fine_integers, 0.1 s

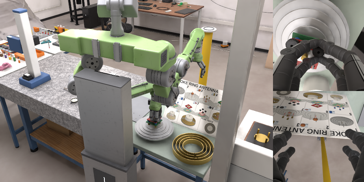R 590 -214 344, 0 0 -100, 0 100 0, 100, tips 18 -58 146, 18 58 147, -18 58 147, -18 -58 147. L 294 -83 126, 0 0 -100, -99 -11 0, 0, tips 19 5 146, 18 -5 146, -18 -4 146, -18 5 147. Base. Camera -971 -641 1139, 76 41 -50, 47 -88 -2
58983,-21436,34412,-7,-31395,5,9996,1842,-5808,14644,1842,5788,14691,-1842,5788,14691,-1842,-5786,14693,29372,-8281,12601,-23415,20927,-45,0,1903,465,14573,1842,-527,14609,-1842,-436,14617,-1842,547,14653,0,0,0

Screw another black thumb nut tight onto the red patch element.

58982,-21417,34434,-4,-31409,16,10041,1842,-5830,14709,1842,5825,14685,-1842,5825,14685,-1842,-5754,14686,29415,-8277,12549,-16978,26435,-30,0,1803,-1735,13173,1842,2773,12309,-1842,2864,12317,-1842,-2952,12253,1,-22,-4
